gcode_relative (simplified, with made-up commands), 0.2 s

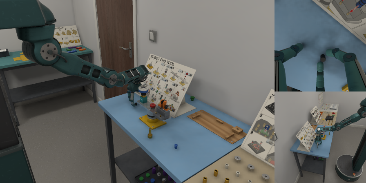R 598 205 867, 0 0 -100, 9 -100 0, 54, tips 0 -56 152, 22 12 153, -22 13 153. Base. Camera -40 -812 1529, 49 76 -44, 84 -55 -2

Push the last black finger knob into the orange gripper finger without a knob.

G91 G1 X0.9 Y-0.3 Z-0.6 A0.0 B0.0 C0.0 S54.4
